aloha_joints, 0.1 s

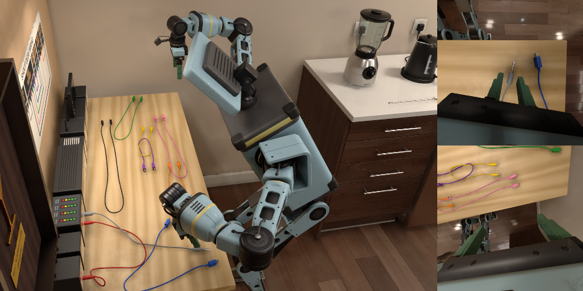R joints 62 122 -9 115 125 -99 17, 313 -475 285, 0 0 -100, 0 -100 0, 110. L joints 110 65 -80 121 100 -107 -136, 368 318 51, -35 8 -93, 24 97 -1, 29. Torso joints 335. Base. Camera 568 1290 1184, -21 -78 -59, -97 22 5
[1.928, 1.126, -1.403, 2.110, 1.750, -1.867, -2.365, 0.26, 1.079, 2.125, -0.157, 2.005, 2.188, -1.719, 0.292, 1.00, 0.335, 0.000, 0.000, 0.000]

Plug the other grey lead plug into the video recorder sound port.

[1.887, 1.129, -1.418, 2.101, 1.704, -1.834, -2.385, 0.26, 1.080, 2.124, -0.158, 2.005, 2.188, -1.720, 0.292, 1.00, 0.335, 0.000, 0.000, 0.000]
